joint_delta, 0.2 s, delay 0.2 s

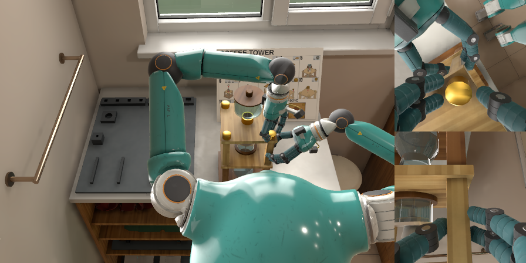R joints 50 56 -39 123 -72 58 50, 330 -16 1011, -15 83 -53, -98 -18 0, 15, tips 0 -19 144, 12 14 146, -12 14 146. L joints 118 41 -76 108 -65 87 -118, 330 -9 1106, 0 0 -100, -87 50 0, 33, tips 0 25 145, 12 -25 147, -12 -25 147. Torso joints 484. Base. Camera -471 95 1971, 67 10 -74, 11 -99 -4

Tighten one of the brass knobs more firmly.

R500500500500501501498485t500528486i500471483m500477489 L502497501499501500501488t500493500i500507500m500508500 B500500500
